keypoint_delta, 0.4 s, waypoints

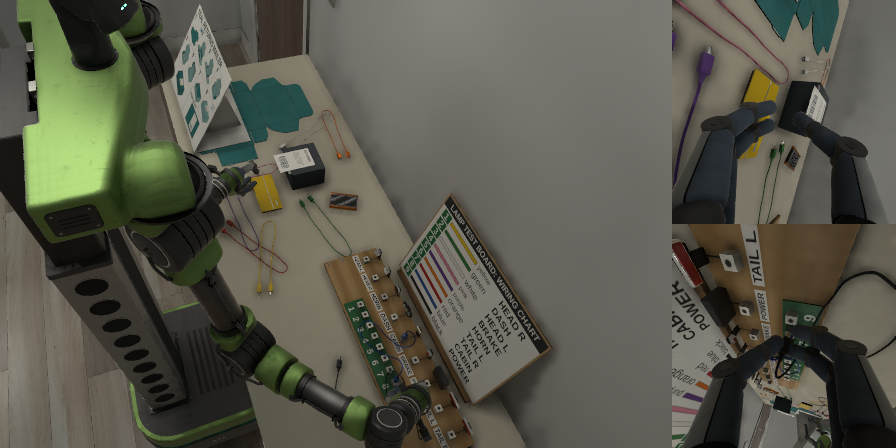R 246 1176 376, 9 88 47, -85 31 -43, 6, tips 0 -9 146, 12 17 147, -12 10 145. L -170 1163 1009, 42 58 70, 44 -80 40, 18, tips 0 18 145, 12 -17 146, -12 -17 146. Base. Camera 1252, 6 81 59, 100 -7 0

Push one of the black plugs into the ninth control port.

R500510499495502496505499501t500512495i500500500m500479490 L500499501500502499499501498 B500500500
